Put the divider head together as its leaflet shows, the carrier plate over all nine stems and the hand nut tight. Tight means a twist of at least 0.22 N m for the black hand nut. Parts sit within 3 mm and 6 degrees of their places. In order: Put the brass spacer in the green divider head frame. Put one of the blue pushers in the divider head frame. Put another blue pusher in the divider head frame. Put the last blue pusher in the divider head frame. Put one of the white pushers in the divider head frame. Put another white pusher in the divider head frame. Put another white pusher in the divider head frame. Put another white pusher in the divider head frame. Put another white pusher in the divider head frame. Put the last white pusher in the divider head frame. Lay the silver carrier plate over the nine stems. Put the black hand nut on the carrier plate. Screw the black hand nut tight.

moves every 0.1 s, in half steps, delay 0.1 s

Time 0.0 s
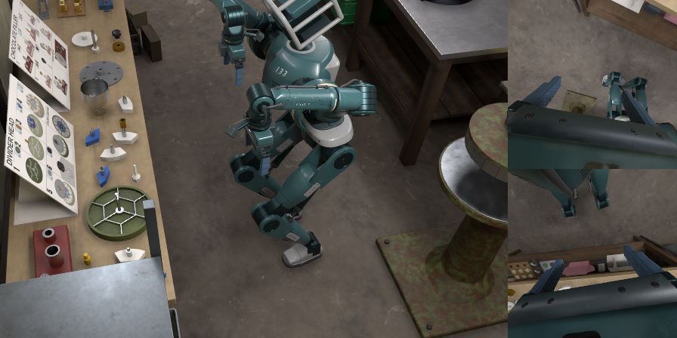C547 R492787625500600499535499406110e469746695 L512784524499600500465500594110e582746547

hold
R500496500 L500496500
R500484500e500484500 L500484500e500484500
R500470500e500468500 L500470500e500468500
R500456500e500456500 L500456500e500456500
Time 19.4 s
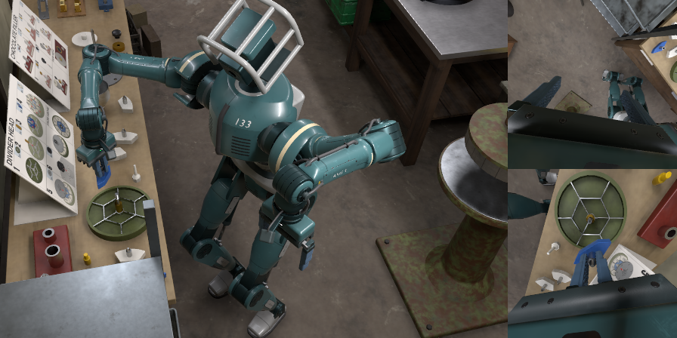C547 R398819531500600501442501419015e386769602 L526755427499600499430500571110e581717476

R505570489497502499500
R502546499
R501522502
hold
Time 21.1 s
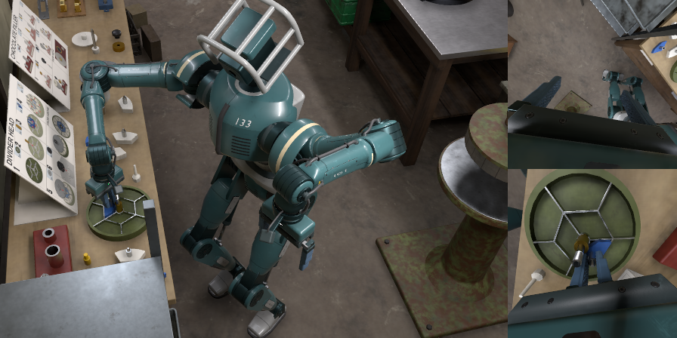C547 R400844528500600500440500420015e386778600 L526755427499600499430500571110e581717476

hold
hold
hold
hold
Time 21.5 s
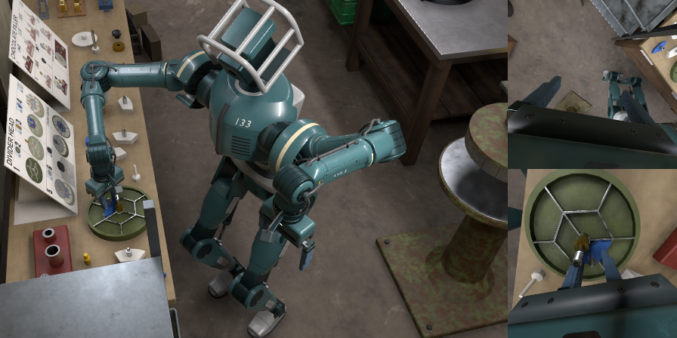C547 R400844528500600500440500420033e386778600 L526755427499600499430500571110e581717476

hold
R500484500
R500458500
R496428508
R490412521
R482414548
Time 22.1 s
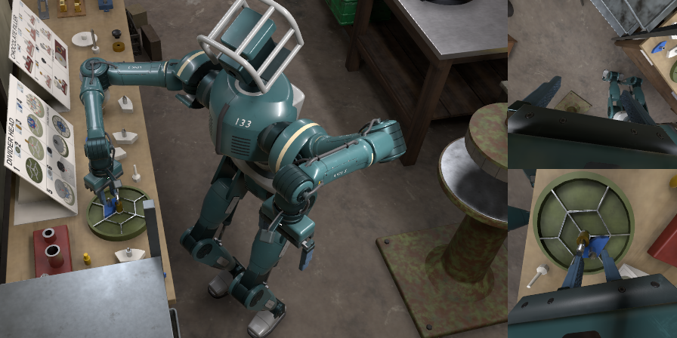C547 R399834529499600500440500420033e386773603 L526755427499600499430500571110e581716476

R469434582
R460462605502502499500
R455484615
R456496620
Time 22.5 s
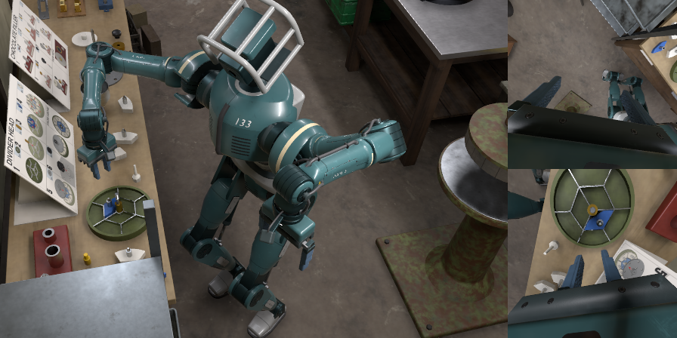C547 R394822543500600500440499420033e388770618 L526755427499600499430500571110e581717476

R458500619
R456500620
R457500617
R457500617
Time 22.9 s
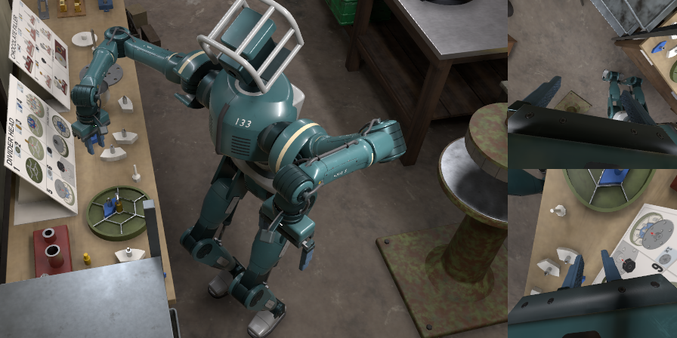C547 R385821568500600500440500420033e399771641 L526755427499600499430500571110e581717476

R456500620
R458506619502502499500e563506564
R458516616e561510550 Le500504500
R462534601e552508537
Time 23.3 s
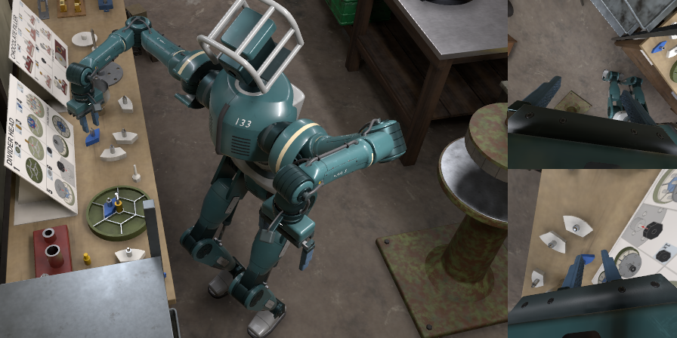C547 R375822596501600500439500421033e416772660 L526755427499600499430500571110e581717476

R470554576e537502526
R483566546e521500512
R494560519
R499542506501502502500
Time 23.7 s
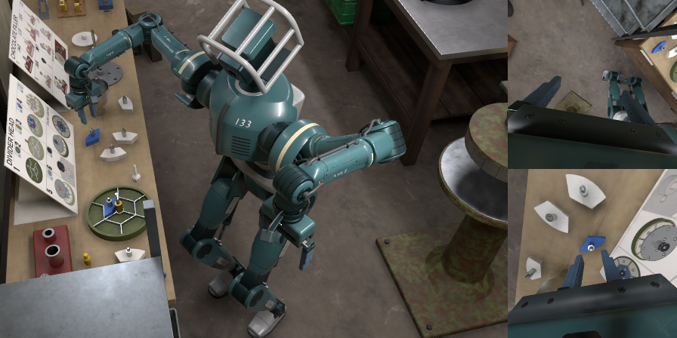C547 R369833610501600500439501421033e421772663 L526755427499600499430500571110e581717476

hold
R500504500
hold
hold
R502522499
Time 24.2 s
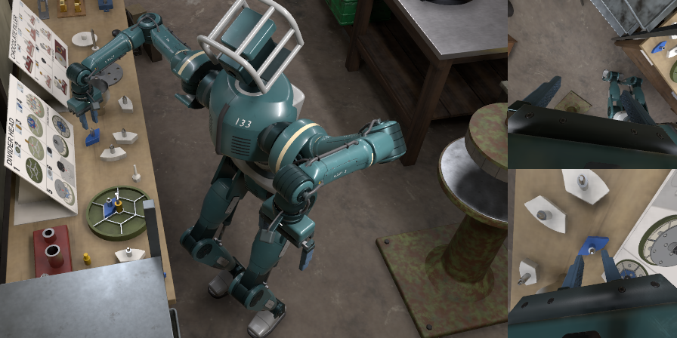C547 R369837610500600500438500421033e421772663 L526755427499600499430500571110e581717476

R502542499498500501500
R502554499
R500550500
R500532500
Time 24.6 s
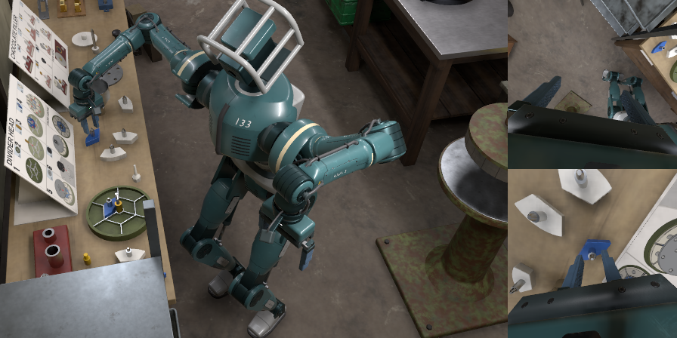C547 R370844610500600500438500421033e420772663 L526755427499600499430500571110e581717476

hold
hold
hold
R500500500500500500467
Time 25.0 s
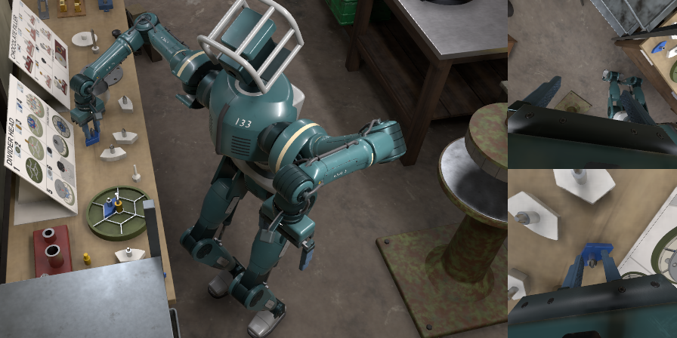C547 R370848610499600500438500421033e419772662 L526755427499600499430500571110e581717476

hold
hold
hold
hold
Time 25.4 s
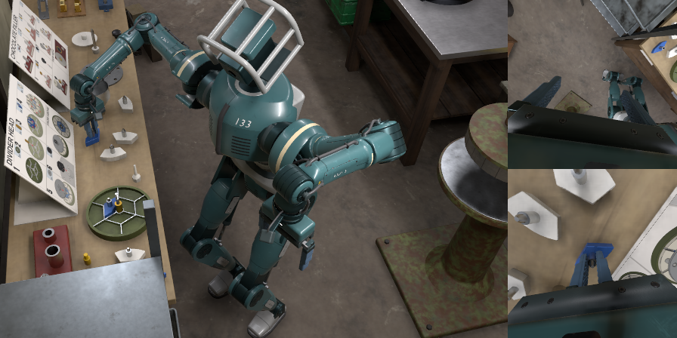C547 R370848610500600500438500421015e419772662 L526755427499600499430500571110e581717476

hold
R500484500
R500456500
R500426500
R498402501e512504507
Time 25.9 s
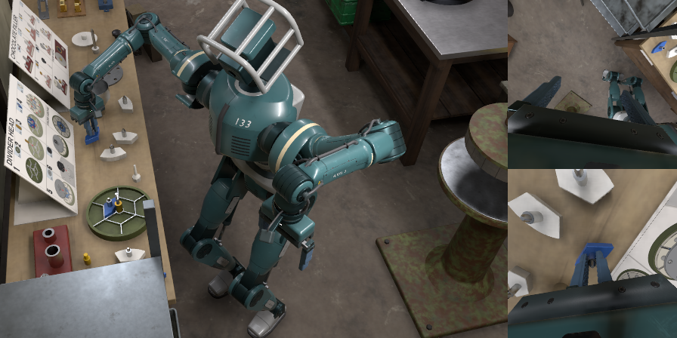C547 R370842610499600500438500421015e421772663 L526755427499600499430500571110e581717476

R502388489501502497500e501508502
R510386472501506497500e485504493
R524406443500514500500e471500479
R538440414500524500500e456498467
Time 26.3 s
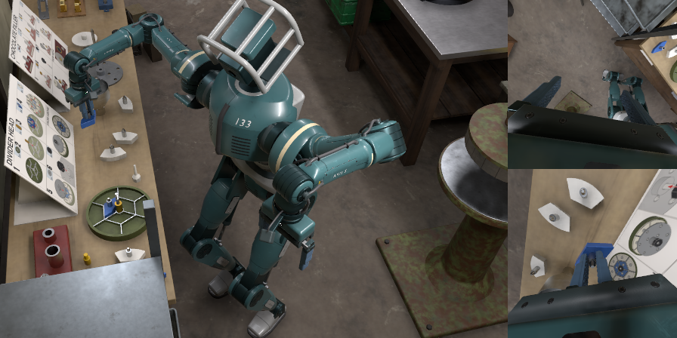C547 R371820606500600499436500423015e419772662 L526754427499600499430500571110e581717476

R547470392500532500500
R551488383500534500500
R551496380500534500500
R551500380499534498500
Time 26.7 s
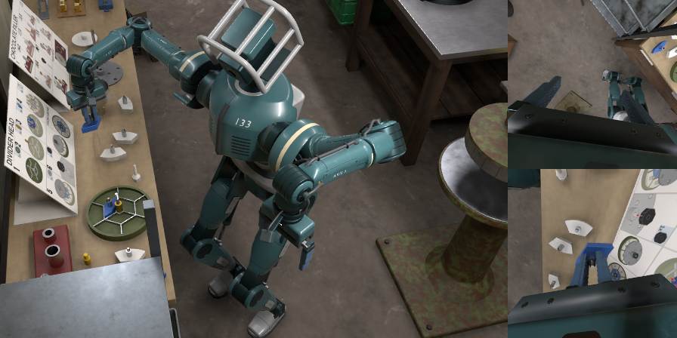C547 R381814584500600500421500439015e406771651 L526755427499600499430500571110e581717476

R552500382499536498500
R552500382499536498500
R552498382498534501500e444486393
R551500383498534501500e452482387
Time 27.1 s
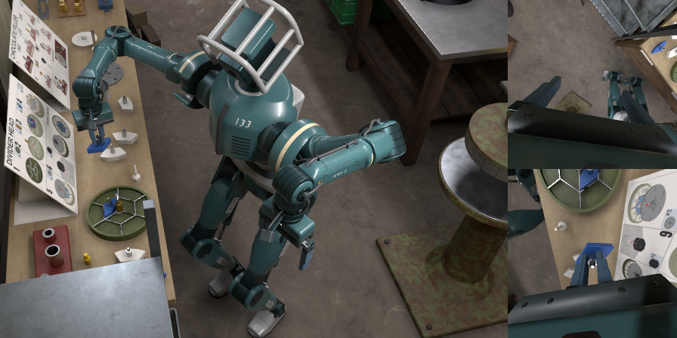C547 R391814559501600500408501460015e393769630 L526755427499600499430500571110e581717476

R549500384498534501500
R551500383499534498500
R551504383500534500500
R550514386498534501500
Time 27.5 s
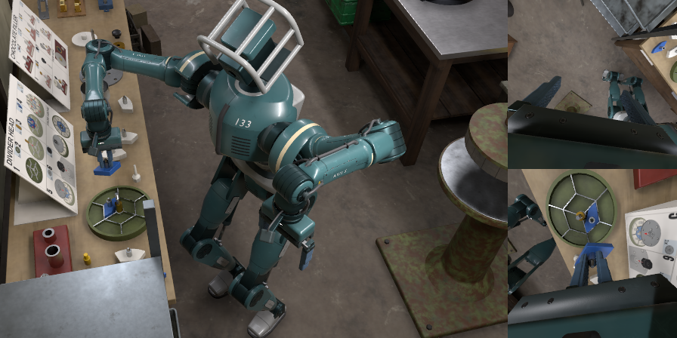C547 R402814535501600500401501483015e386767604 L526755427499600499430500571110e581717476

R542536406498530501500
R526562439497520499500
R511574470499512498500
R502564492
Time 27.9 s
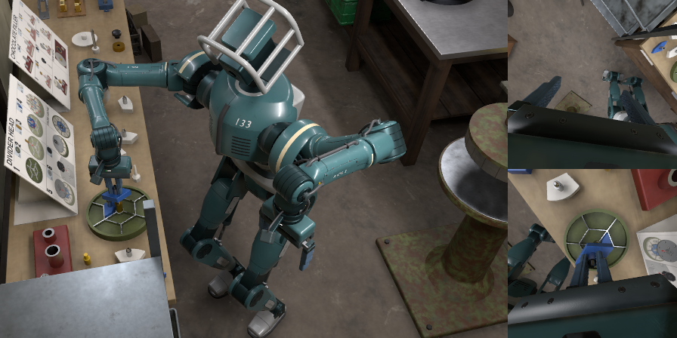C547 R410823518500600500400500501015e387771589 L526755427499600499430500571110e581717476

R500542500
R499520503
R498504501
hold
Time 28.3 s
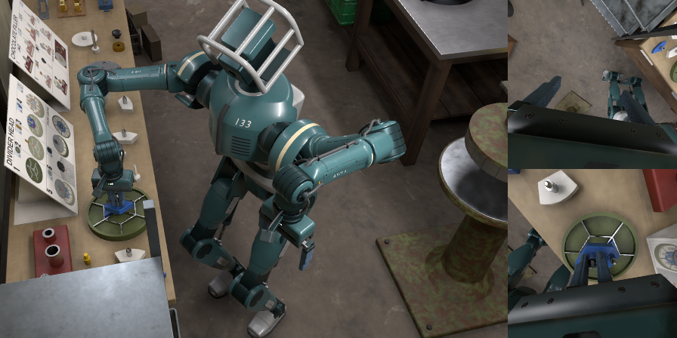C547 R410831517501600500400501503015e387774588 L526755427499600499430500571110e581717476

hold
R497518502
R493538505
R495548503e501516502
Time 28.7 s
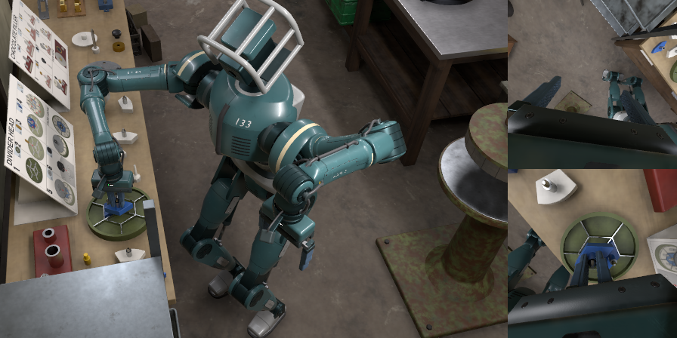C547 R409835518501600500400501503015e387775589 L526755427499600499430500571110e581717476

R498542501e500508500
R500538500e501510497
R500534500e502518499
R500520500e502512499
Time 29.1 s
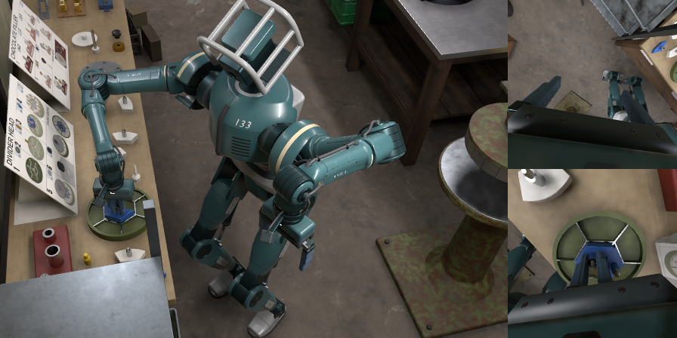C547 R409842518501600500400501503015e387777589 L526755427499600499430500571110e581717476

hold
R500500500
hold
R500500500500500500518
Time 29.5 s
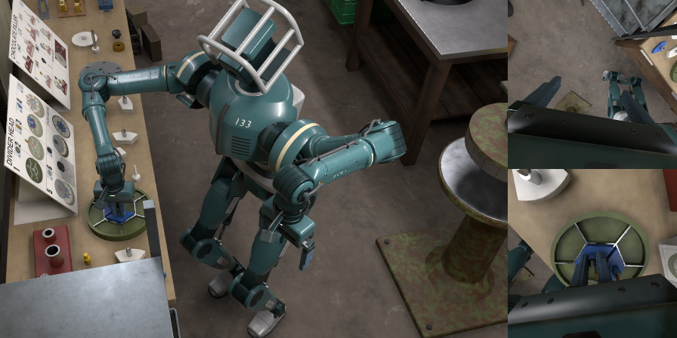C547 R409844518501600500400501503015e387779589 L526755427499600499430500571110e581717476

R500500500
hold
hold
R500496500
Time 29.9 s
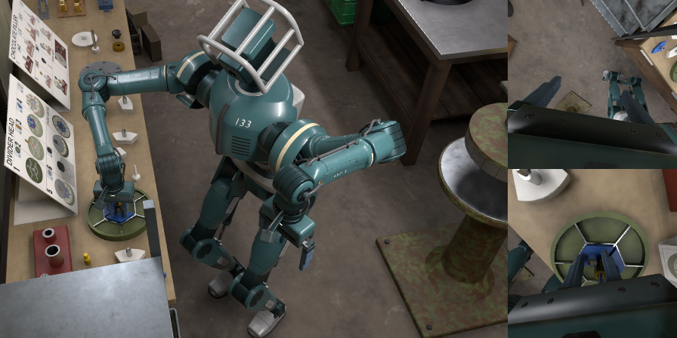C547 R409844518501600500400501503033e387779589 L526755427499600499430500571110e581717476

R500472500
R501444497499500503500
R507420488499502503500
R516410474500504500500
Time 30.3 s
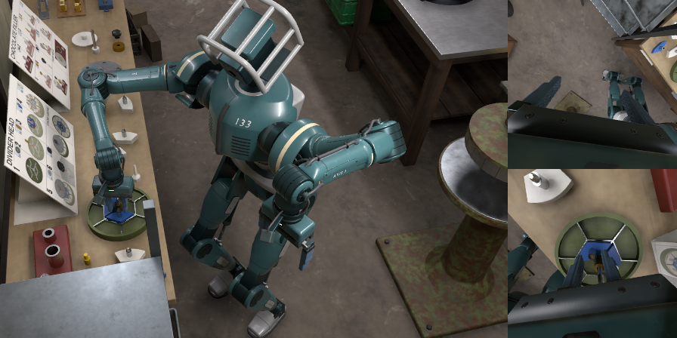C547 R409834517499600499400499503033e387775588 L526755427499600499430500571110e581717476

R532422444500506500500
R548446418
R561472402502504499500
R564488395500506500500e544484387
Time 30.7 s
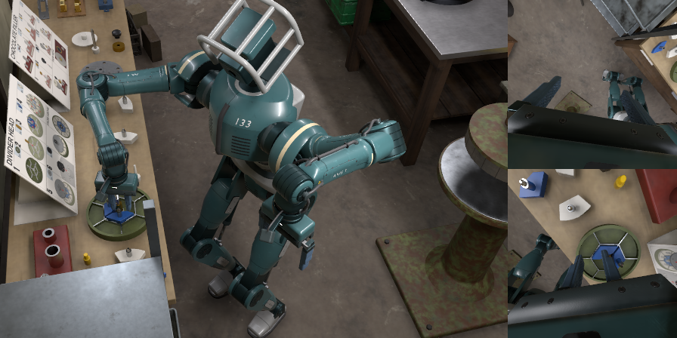C547 R418822502500600500400500506033e391769571 L526755427500600499430500571110e581717476

R564498395500506500500
R563502394498506501500
R561512395498506501500
R559528402498506501500
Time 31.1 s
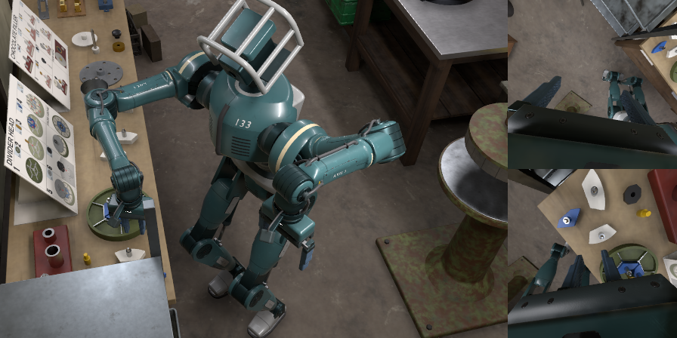C547 R431822480500600500401500511033e404768549 L526755427499600499430500571110e581717476

R548548421
R533564446497504499500
R514564474
R503554491498502501500
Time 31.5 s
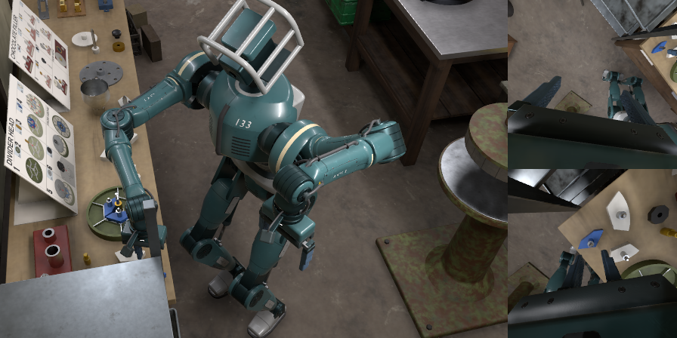C547 R439832468500600500401500514033e413772539 L526755427499600499430500571110e581717476

R499530498
hold
hold
hold
hold
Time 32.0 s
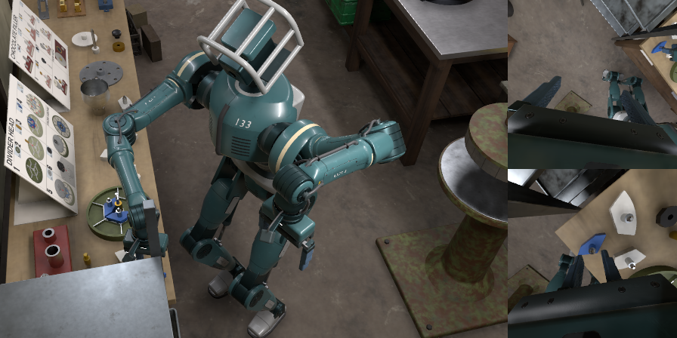C547 R439837468499600500401499514033e415776538 L526755427499600499430500571110e581717476

R500522500
R502544499501500497500
R503556501
R500550500
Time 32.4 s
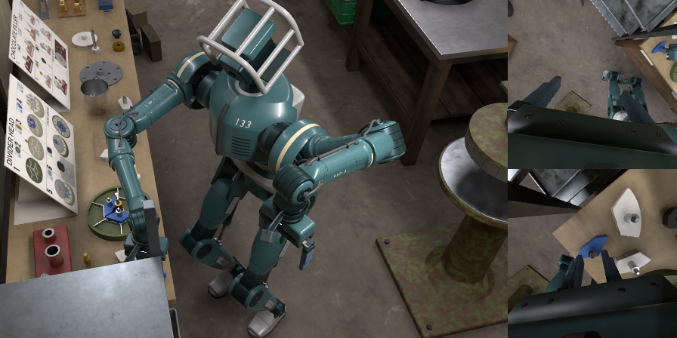C547 R439844468501600500401501514033e415780538 L526755427499600499430500571110e581717476

R501532502
R500512500
hold
hold
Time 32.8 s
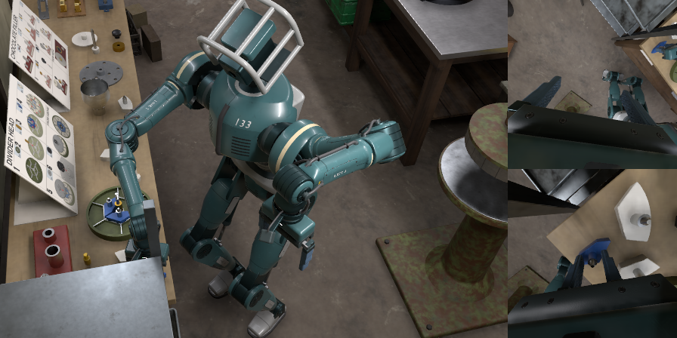C547 R439848468500600500401501514033e416782538 L526755427499600499430500571110e581717476

R500500500500500500467
hold
hold
hold
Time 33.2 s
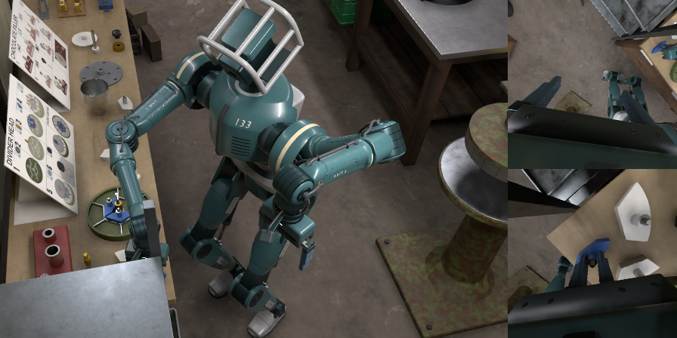C547 R439848468500600500401500514016e416782538 L526755427499600499430500571110e581717476

hold
hold
R500494500
R500468500
R500436500501500502500
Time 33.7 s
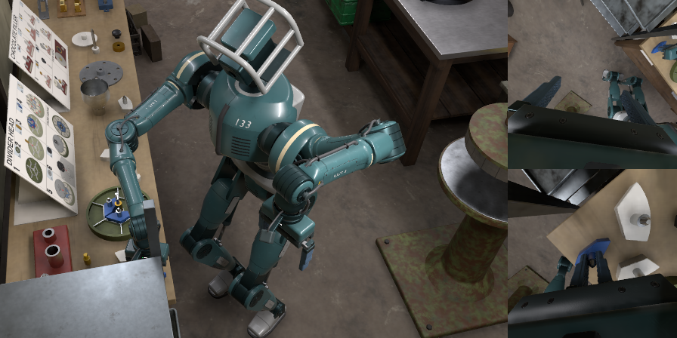C547 R439846468501600500401501514015e415781538 L526755427499600499430500571110e581717476

R500406500
R498386504501502502500
R488384525500514500500
R478394554500526500500
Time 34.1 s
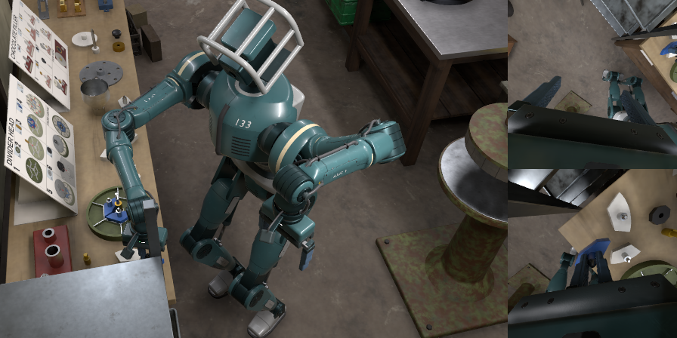C547 R438824470500600500402499518015e413770540 L526755427499600499430500571110e581717476

R465428590500542500500
R454462617500556500500
R448488630502564499500
R448498630502564499500
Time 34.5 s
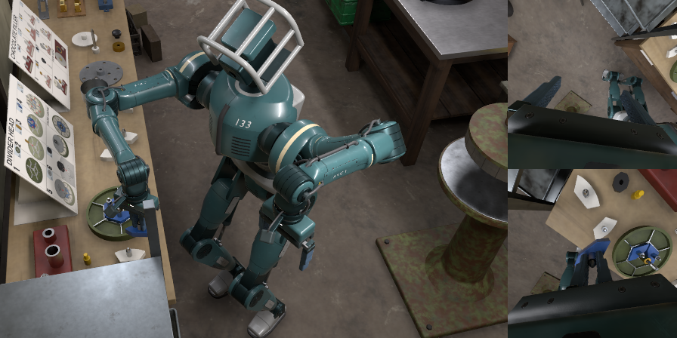C547 R430814491499600499414500551015e397764559 L526755427499600499430500571110e581717476

R450500629502564499500
R450502629502564499500
R448510630502564499500
R451522626502562499500
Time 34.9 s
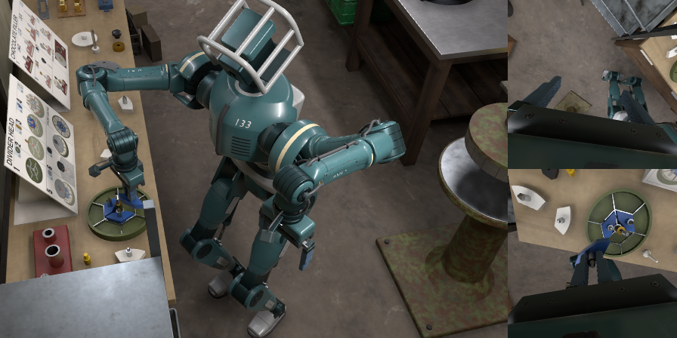C547 R421814514499600499441500581015e389764578 L526755427499600500430500571110e581717476

R465548594502548499500
R479572558502534499500
R491576526
R498562508
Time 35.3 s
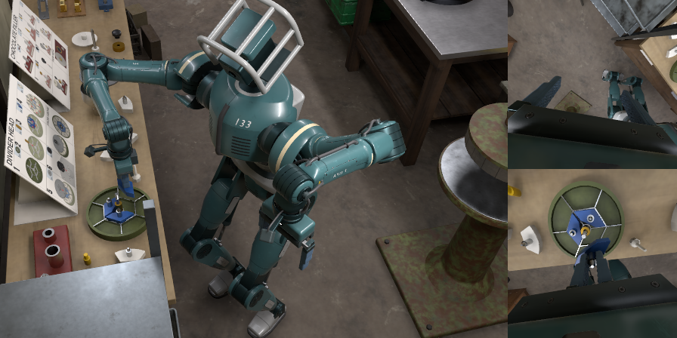C547 R414827532500600500469500595015e386771601 L526755427499600499430500571110e581717476

R501534502e500508500
R500512500500502500500
hold
R500500500500500500500
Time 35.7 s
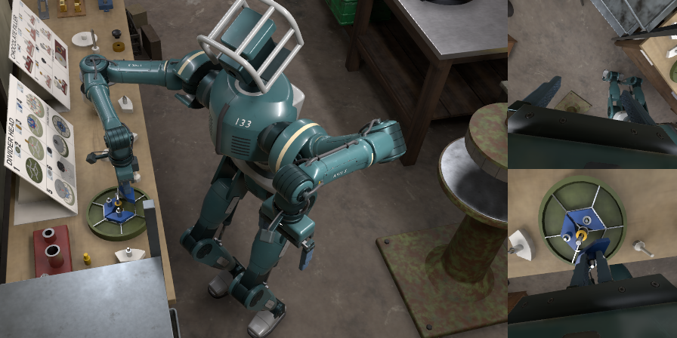C547 R414831532500600500469500595015e386772601 L526755427499600499430500571110e581717476

R500502500
R495518496
R491536494
R492544496
R497542499500502500500
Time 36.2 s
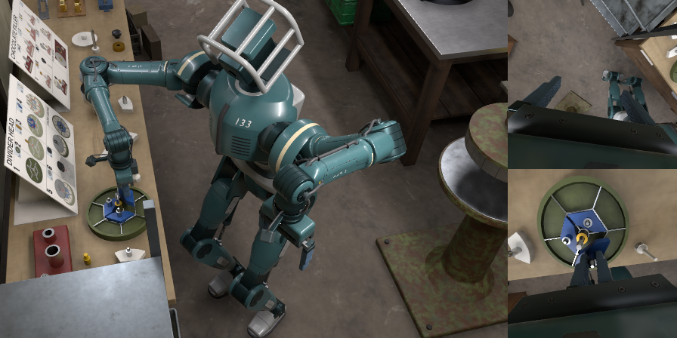C547 R413836531500600500469500595015e386775600 L526755427499600499430500571110e581717476

R500538500
R500534500
R500520500
hold
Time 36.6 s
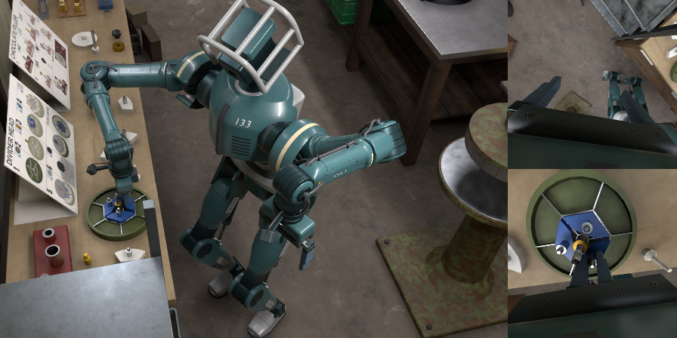C547 R412844531500600500470500595015e386778600 L526755427499600499430500571110e581717476

hold
hold
hold
R500500500500500500518
hold
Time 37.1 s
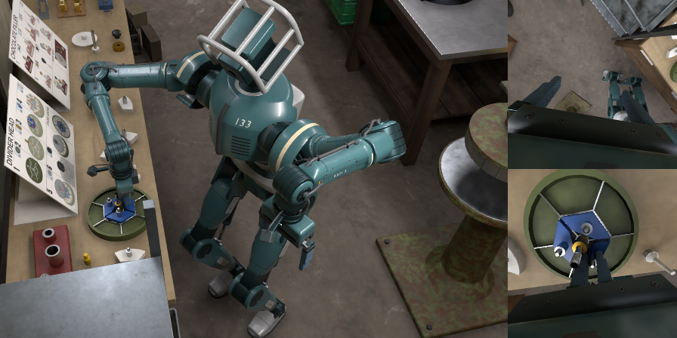C547 R412844531500600500470500595019e386778600 L526755427499600499430500571110e581717476

hold
hold
R500484500
R500456500
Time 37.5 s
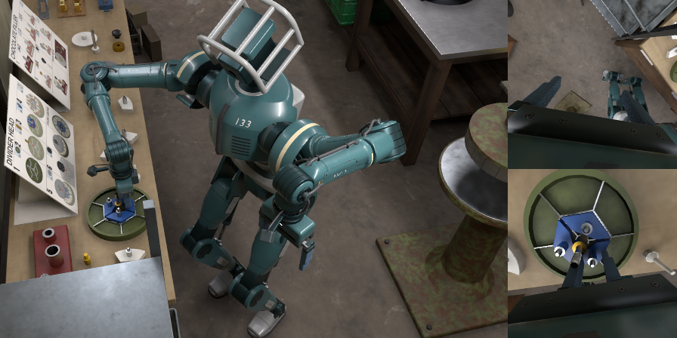C547 R412843531500600500470500595033e386778600 L526755427499600499430500571110e581717476

R497426509
R493408529500498500500
R489414561
R482438597e517472610 Le501500502
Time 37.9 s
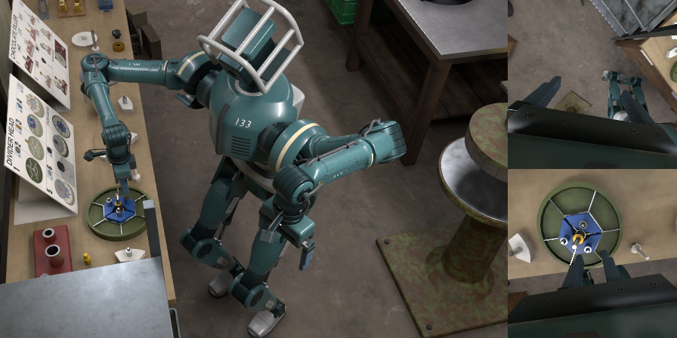C547 R411826537500600500469500595033e387771608 L526755427499600499430500571110e581717476

R476466623500498500500e534486639
R476488631e552500646
R473498635502498499500
R475500633502498499500
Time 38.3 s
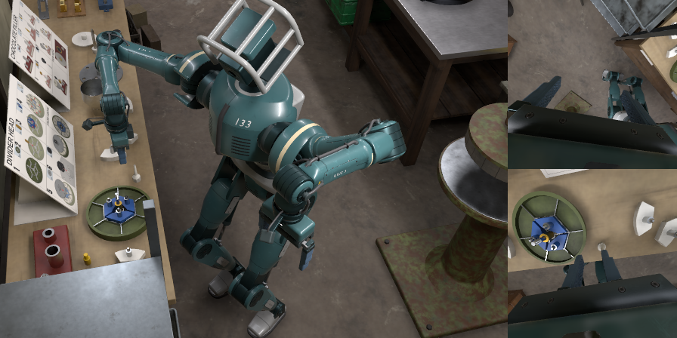C547 R407822560499600499468501595033e393770630 L526755427499600499430500571110e581717476

R473500635502498499500
R475502633502498499500
R475506633502498499500
R474514632e629512582
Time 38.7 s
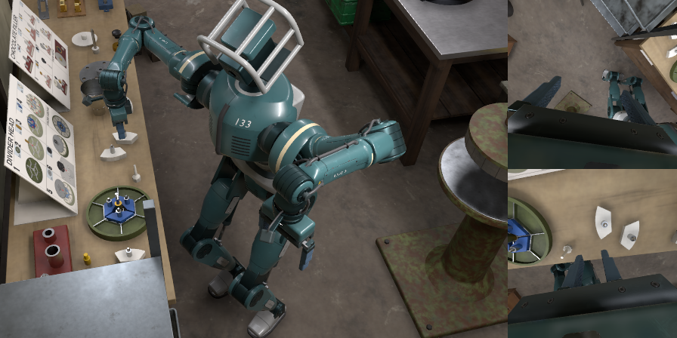C547 R401822591500600499466501594033e421772663 L526755427499600499430500571110e581717476

R477532615501498502500e614512557
R482554587501498502500e581504534
R490566556e547496516
R495564528502498499500e518500505
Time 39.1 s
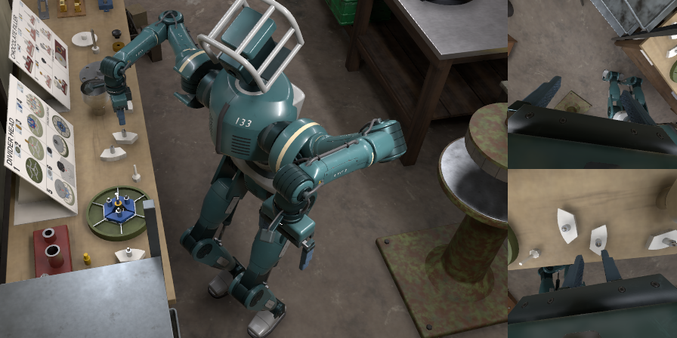C547 R397832610500600499465501594033e439774672 L526755427499600499430500571110e581717476

R498544508
hold
R500506500
hold
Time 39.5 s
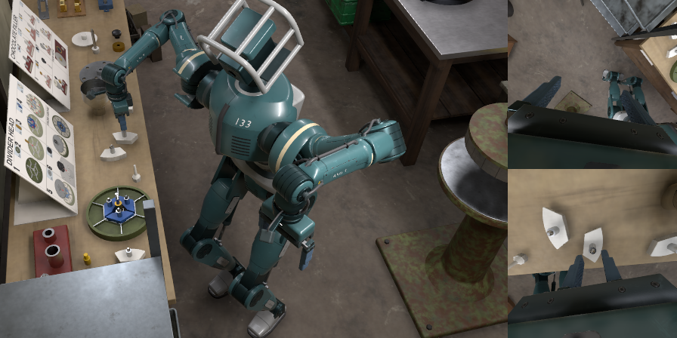C547 R397838611500600500465500594033e439773672 L526755427499600499430500571110e581717476

hold
R500520500501500502500
R500542500
R500554500
R500548500
